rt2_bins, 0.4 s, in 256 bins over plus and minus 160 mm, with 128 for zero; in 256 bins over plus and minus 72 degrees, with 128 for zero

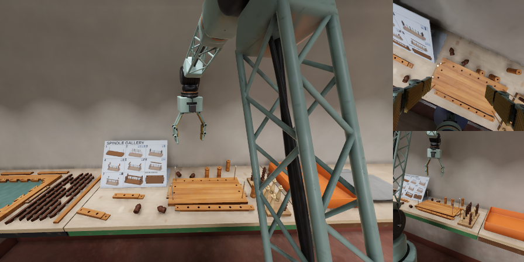R 731 -38 1178, 0 1 -100, -4 -100 -1, 136. Base. Head -21 20. Camera 67 177 1482, 88 -34 -34, -36 -93 0

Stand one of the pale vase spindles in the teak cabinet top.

0 91 66 104 127 128 122 158 128 128 128 128 128
